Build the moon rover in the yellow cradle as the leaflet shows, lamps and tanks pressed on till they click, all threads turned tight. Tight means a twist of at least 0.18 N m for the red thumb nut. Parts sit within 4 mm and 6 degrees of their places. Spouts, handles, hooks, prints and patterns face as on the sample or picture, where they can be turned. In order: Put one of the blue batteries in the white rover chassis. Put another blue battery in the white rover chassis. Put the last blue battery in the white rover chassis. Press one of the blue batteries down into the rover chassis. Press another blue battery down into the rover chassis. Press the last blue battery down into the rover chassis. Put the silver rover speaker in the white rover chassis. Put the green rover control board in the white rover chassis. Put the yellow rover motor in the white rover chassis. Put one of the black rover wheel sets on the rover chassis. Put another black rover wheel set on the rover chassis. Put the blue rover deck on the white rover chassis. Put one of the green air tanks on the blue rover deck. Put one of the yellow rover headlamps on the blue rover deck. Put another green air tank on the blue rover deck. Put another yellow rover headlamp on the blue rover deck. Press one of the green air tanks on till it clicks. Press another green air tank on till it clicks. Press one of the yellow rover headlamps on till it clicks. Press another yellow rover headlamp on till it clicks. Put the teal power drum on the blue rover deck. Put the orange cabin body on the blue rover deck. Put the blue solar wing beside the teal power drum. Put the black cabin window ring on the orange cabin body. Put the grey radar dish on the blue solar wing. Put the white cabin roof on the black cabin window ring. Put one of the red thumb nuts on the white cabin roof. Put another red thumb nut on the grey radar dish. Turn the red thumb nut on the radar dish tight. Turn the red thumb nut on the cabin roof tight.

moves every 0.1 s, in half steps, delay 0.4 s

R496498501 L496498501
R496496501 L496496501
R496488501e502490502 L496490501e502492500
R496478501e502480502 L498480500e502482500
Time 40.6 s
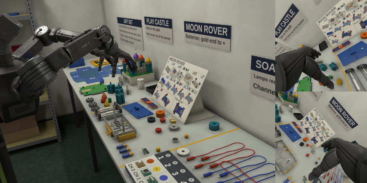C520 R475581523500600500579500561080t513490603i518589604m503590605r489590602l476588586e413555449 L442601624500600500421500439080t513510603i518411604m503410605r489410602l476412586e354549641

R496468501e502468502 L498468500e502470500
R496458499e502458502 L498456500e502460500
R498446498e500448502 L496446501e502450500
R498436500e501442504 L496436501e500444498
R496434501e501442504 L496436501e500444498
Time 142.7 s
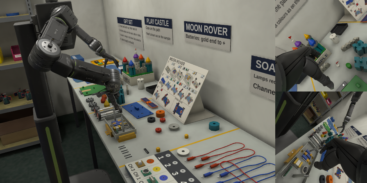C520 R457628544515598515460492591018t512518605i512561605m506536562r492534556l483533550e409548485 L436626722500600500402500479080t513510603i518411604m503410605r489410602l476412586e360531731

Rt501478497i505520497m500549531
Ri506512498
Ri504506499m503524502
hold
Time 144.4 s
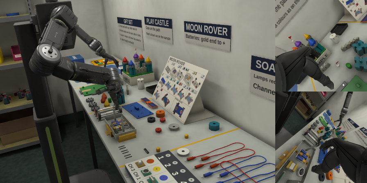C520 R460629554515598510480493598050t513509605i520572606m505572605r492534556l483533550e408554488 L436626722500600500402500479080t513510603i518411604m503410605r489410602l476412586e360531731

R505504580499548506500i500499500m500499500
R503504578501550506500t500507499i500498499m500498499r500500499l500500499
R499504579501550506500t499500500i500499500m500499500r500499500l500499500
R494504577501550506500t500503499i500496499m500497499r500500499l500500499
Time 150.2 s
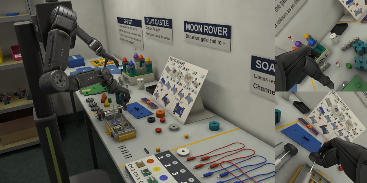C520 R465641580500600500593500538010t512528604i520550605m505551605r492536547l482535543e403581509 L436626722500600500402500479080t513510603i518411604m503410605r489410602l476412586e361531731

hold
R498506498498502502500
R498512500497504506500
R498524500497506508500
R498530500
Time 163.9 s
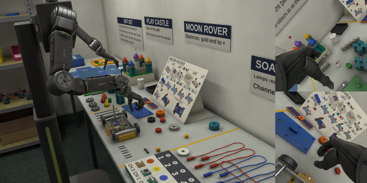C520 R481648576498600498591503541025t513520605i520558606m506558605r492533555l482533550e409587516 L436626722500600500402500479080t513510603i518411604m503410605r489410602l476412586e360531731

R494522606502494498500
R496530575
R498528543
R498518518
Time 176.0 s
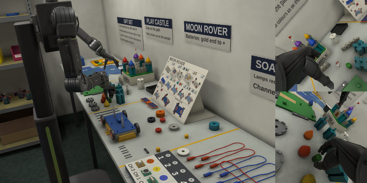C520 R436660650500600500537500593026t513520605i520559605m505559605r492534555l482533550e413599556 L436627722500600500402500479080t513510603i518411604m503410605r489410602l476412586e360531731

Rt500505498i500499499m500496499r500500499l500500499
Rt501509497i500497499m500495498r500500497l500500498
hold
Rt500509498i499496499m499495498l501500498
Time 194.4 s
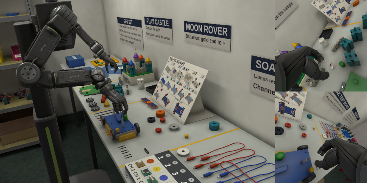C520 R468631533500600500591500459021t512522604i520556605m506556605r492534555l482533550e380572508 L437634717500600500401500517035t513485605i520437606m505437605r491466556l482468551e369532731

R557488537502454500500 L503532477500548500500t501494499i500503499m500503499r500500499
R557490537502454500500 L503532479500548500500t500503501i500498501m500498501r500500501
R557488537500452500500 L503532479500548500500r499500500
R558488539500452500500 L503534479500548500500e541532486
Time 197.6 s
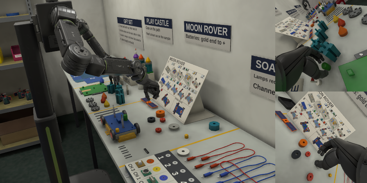C520 R503626556500600500584500554021t512522604i520556605m506556605r492534555l482533550e434557493 L439659708500600500438500579029t512482605i520440606m505439605r492466556l482467550e391551724

Lt500499500m500501500
Lt501495499i500504499m500502499r500500499
Lt501489497i499506498m500504498r500500497l500500498
Lt501487496i499507498m500505498
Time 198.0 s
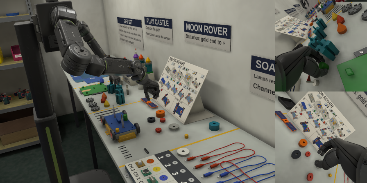C520 R503626556500600500584500554021t512522604i520556605m506556605r492534555l482533550e434557493 L439661707500600500438500579018t513477605i520446606m505445605r492466556l482467550e391553723

Li499506498m500505498l500500498
Lt501491497r500500498l500500498
Lr499500498
Lt501491498r499500498l500500498
L498488500r500500498
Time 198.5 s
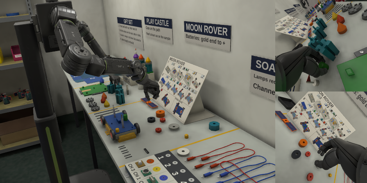C520 R503627556500600500584500554021t512522604i520556605m506556605r492534555l482533550e434557493 L439661707500600500438500579015t513475604i520448606m505446605r492466553l482467548e392553723

L498468498
L498440500i499505499m500504499r500499498l500499498
L498412500e468432533
L498392498e458420534
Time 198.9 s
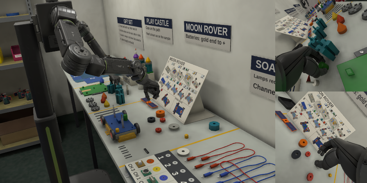C520 R503627556500600500584500554021t512522604i520556605m506556605r492534555l482533550e434557493 L439661707500600500438500579015t513476604i520448605m505447605r492467550l482467546e391552723

L498382498t501489497i499506498m499505498r500499499l500499499e446420530
L498390498t501488497i499507498m499506498r500499499e451428523
L498410498e454450514
L498438498r500499499
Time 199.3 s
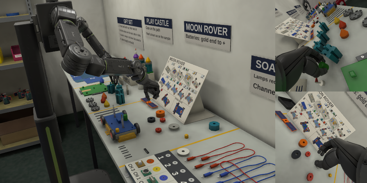C520 R504627556500600500584500554021t512522604i520556605m506556605r492534555l482533550e434557493 L439649708500600501438500579015t513475604i520448606m506446605r492466549l482466544e387542728

hold
hold
L500496500
hold
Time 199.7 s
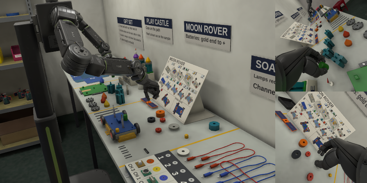C520 R503626556500600500584500554021t512522604i520556605m506556605r492534555l482533550e434557493 L439633707501600501438500579015t513475605i520448606m505447605r492465548l482465543e379532731

hold
hold
B501494500
B502485500
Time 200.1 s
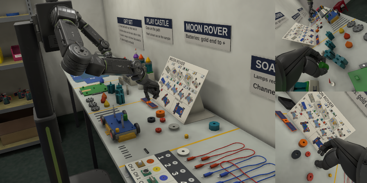C520 R503627556500600500584500554021t512522604i520556605m506556605r492534555l482533550e434557493 L439631707500600500438500579015t513475605i520448606m505447605r492464547l482465543e378531731

B504474500
B506464500
B507455500
B508449500
B508444499
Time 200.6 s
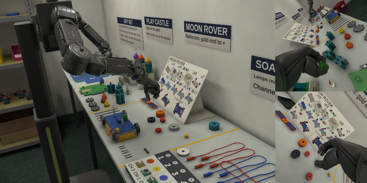C520 R505626553501600499584500554021t512522604i520556605m506556605r492534555l482533550e437557488 L440632705500600500438500579015t513475605i520448606m505447605r492464547l482465543e382531726

B509440499
B509438500
B509439500
B509442500
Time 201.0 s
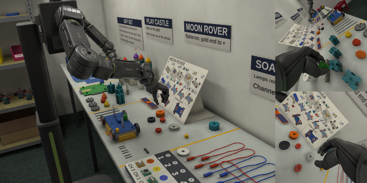C520 R517627534500600500584500554021t512522604i520556605m506556605r492534555l482533550e449557469 L452631686500600500438500579015t513475605i520448606m505447605r492464547l482465543e393531707

B509446500
B507452500
R495496505500500500500 B506460499
B505470499
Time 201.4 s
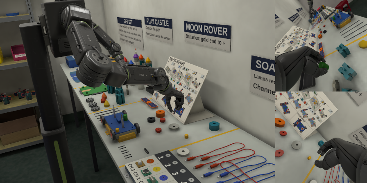C520 R530627511500600500585500553021t512522604i520556605m506556605r492534555l482533550e463557446 L466631663500600500438500579015t513475605i520448606m505447605r492464547l482465543e407531684

R495496505 B503480500
B501490500
hold
hold
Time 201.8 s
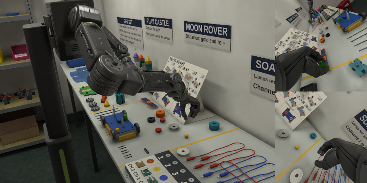C520 R541627493500600500585500553021t512522604i520556605m506556605r492534555l482533550e472557430 L477631645500600501438499579015t513475605i520448606m505447605r492464547l482465543e417532668

hold
hold
hold
hold
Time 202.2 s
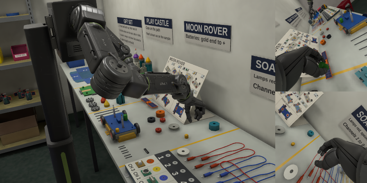C520 R543627490500600500585500553021t512522604i520556605m506556605r492534555l482533550e473557428 L479631642500600500438500579015t513475605i520448606m505447605r492464547l482465543e418532666

Le514490500
Le518486500
Le524480499
hold
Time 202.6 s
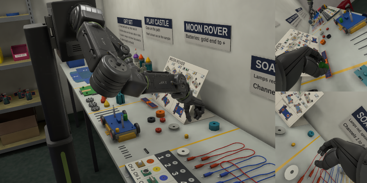C520 R543627490500600500585500553021t512522604i520556605m506556605r492534555l482533550e473557428 L479631642500600500439500579015t513475605i520448606m505447605r492464547l482465543e418531666

hold
Li498508497m501505498
hold
hold
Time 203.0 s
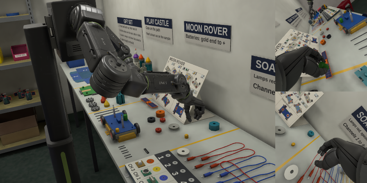C520 R543626491500600500585500553021t512522604i520556605m506556605r492534555l482533550e473556428 L479631642500600500438500579015t513475605i520448606m505447605r492464547l482465543e421529666

Lt501489497i499506498m500504498
Lt501491498i499505499m499503499e490512501
Le476522501
Le460536499
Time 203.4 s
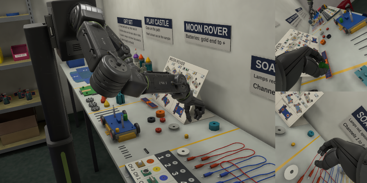C520 R543627490500600500585500553021t512522604i520556605m506556605r492534555l482533550e473556428 L479631642500600500438500579015t512476605i520449605m506447605r492464547l482465543e421529666

Le459538498
Le459540496
Le461542493
Le465538493
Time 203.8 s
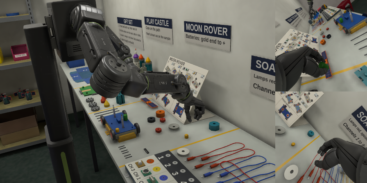C520 R543627490500600500585500553021t512522604i520556605m506556605r492534555l482533550e473557428 L479631642500600500439500579015t513476605i520448606m505447605r492464547l482465543e418532666

Le466540490
Lt501492498r500500501e466540488
Le468542486
Li499505498l501500501e472542486
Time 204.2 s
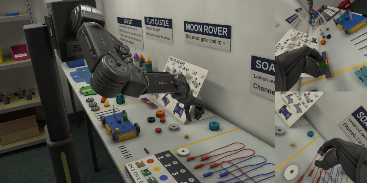C520 R543626490500600500585500553021t512522604i520556605m506556605r492534555l482533550e473557428 L479631642500600500439500579015t513476605i520448606m505446605r492464547l482465543e411538665

Le472544484
Le469546480
Le471548478
Lt501491497e472556472
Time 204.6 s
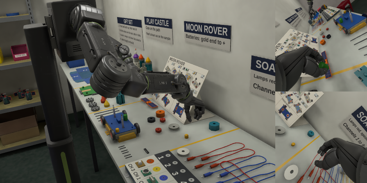C520 R543626490500600500585500553021t512522604i520556605m506556605r492534555l482533550e473557428 L479631642500600500439500579015t513476605i520448606m505447605r492464548l482465543e406545664

Ll500500499e473562467
Li499506498r500500499e474568459
Lt501491498e478566457
hold
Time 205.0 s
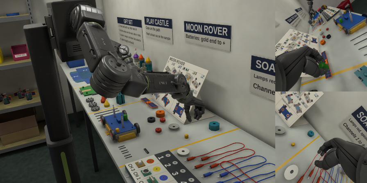C520 R543626490500600500585500553021t512522604i520556605m506556605r492534555l482533550e473557428 L479631642500600500439500579015t513476605i520448606m505447605r492464548l482465544e401553660

hold
hold
hold
hold
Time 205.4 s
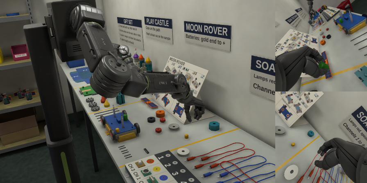C520 R543626490500600500585500553021t512522604i520556605m506556605r492534555l482533550e473557428 L479631642500600500439500579015t513476604i520448605m505447605r492464548l482465543e397563654

Le499508496
Le496522484
Le496538472
Le495548462
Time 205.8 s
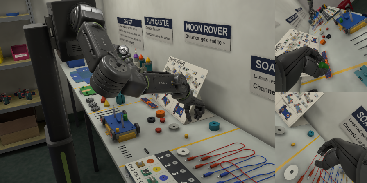C520 R543627491500600500585500553021t512522604i520556605m506556605r492534555l482533550e473557428 L479631642500600500438500579015t513476604i520448605m505447605r492464547l482465543e397564653

Le497546462
hold
hold
hold
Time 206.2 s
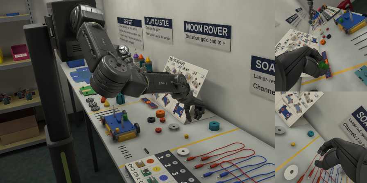C520 R543626490500600500585500553021t512522604i520556605m506556605r492534555l482533550e473557428 L479631642500600500439500579015t513476604i520448605m505447605r492464547l482465543e396569650

hold
L498474500
L498450500
L498432500
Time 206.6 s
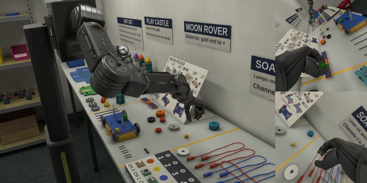C520 R543627490500600500585500553021t512522604i520556605m506556605r492534555l482533550e473557428 L479631642500600500438500579015t513476604i520448605m505447605r492464547l482465543e396572647

L498432498e490456532
L498452498e493464525
L498474498e498476516
hold
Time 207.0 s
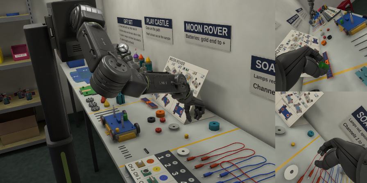C520 R543627490500600500585500553021t512522604i520556605m506556605r492534555l482533550e473557428 L479625643500600501438500579015t513476604i520448605m505447605r492464547l482465543e395570649

hold
hold
hold
hold
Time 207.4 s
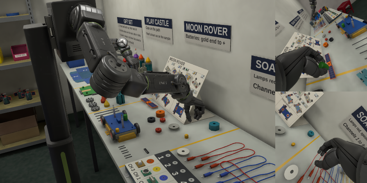C520 R543626490500600500585500553021t512522604i520556605m506556605r492534555l482533550e473557428 L479619642500600500438500579015t513476604i520448605m505447605r492464547l482465543e394565652

hold
L496500501
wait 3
L500498500
L510496503499496494500
L534490510498486482500t500491498i500505499e504504497
L566480523497474464500e504506497
L594464538499462446500e501508496
L610446552502452429500t501490497i499506498m500505498e497510492
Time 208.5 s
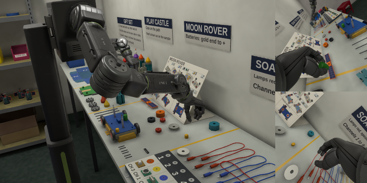C520 R543626490500600500585500553021t512522604i520556605m506556605r492534555l482533550e473557428 L479619642500600500438500579015t513476604i520448605m505447605r492464547l482465543e394565652

L612426563507446418500t501488497e493510491
L599412571513444417500t501487496m500506497e491508491
L581402574518446423500i498506498e493504495
L558406569519452435500e496500499
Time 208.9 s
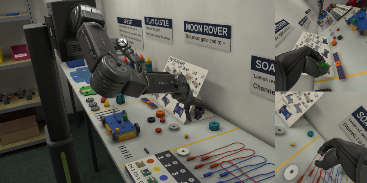C520 R543627490500600500585500553021t512522604i520556605m506556605r492534555l482533550e473557428 L491615646521598500429515568015t512476605i520448606m505446605r492464547l482465543e395566651

L536422554517464449500e498498500
L519448534513476466500
L508472517
hold
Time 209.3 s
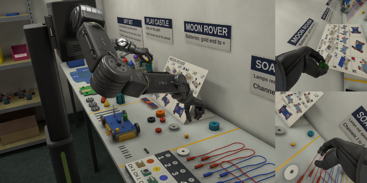C520 R543626490500600500585500553021t512522604i520556605m506556605r492534555l482533550e473557428 L509601658558579519424545548015t512475604i520448606m505447605r492464547l482465543e394566651

hold
L498498498
hold
hold
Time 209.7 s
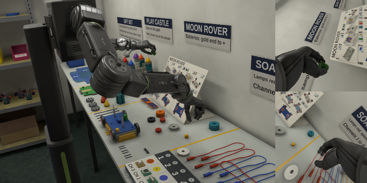C520 R543626490500600500585500553021t512522604i520556605m506556605r492534555l482533550e473557428 L513592665569566532428556541015t512475604i519448606m505447605r492464547l482465543e394566651

L497502492500502500500
L498516470500506502500e501494506
L496540438499512504500e502486512
L485568405495516509500e500478518
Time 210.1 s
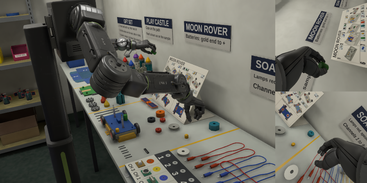C520 R543626490500600500585500553021t512522604i520556605m506556605r492534555l482533550e473557428 L513592665569565532428556541015t512475604i519448606m505447605r492464547l482465543e393566651

L466594386494518513500e500474518
L444610385493516519500e498470518
L426614399493510525500e497468519
L421602424496504527500e496472515
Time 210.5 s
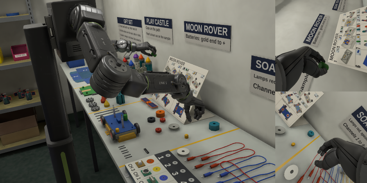C520 R543627490500600500585500553021t512522604i520556605m506556605r492534555l482533550e473557428 L512598656569567528429555544015t512475604i519448606m505447605r492464547l482465543e393565652

L437574452497500523500t502488496i499507498m500505498e497480510
L461542477
L481518493
hold
